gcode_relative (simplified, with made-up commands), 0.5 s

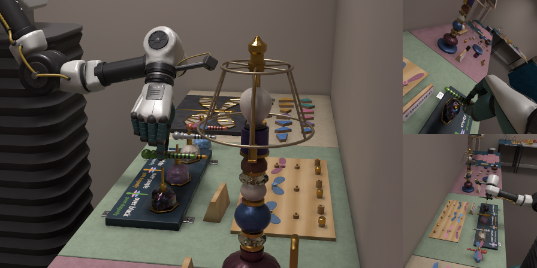R 482 -366 137, 0 0 -100, 1 -100 0, 2, tips 16 34 125, 16 57 126, 6 46 63, -10 43 56, -22 42 51. Base. Camera 748 -1435 526, -16 94 -30, 99 17 0

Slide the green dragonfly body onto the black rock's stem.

G91 G1 X-0.3 Y-0.1 Z-11.8 A-0.5 B0.5 C0.5 S0.0
